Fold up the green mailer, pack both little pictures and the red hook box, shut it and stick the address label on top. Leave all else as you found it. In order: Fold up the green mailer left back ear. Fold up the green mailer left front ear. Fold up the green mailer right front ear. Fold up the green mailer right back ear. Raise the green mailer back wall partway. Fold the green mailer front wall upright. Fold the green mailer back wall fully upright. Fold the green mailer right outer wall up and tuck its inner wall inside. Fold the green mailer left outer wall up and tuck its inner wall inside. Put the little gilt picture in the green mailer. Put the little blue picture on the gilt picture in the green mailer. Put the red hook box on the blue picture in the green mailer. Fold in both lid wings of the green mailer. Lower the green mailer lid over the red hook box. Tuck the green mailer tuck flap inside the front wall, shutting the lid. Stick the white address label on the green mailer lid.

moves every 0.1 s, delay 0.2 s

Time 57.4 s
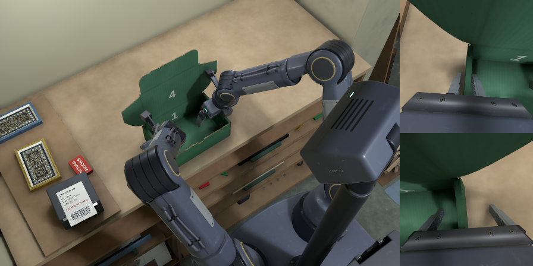C557 R509806469482596523582502557109e577702434 L462803437472587539581500558024e475699358

R505460494499500499500 L504447487
R505452493498500502500 L503451479
R504468495495498507500 L488465472499500499500
R502486498492495511500 L470480468498501498540
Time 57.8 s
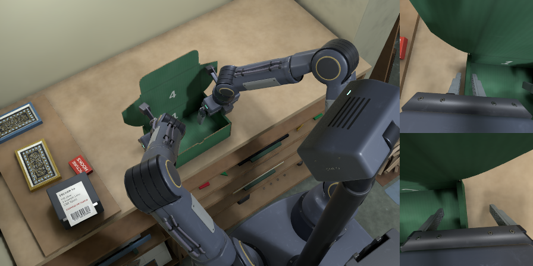C557 R510798468484596521582502557110e582699432 L462790436471587540581500558024e477694347

R502493500490493514500 L459492466497501498540
R502492499491491515500 L457497467497502498540
R502491499492490514500 L455500468496502498540
R502490499493489514500 L452500470496502498540
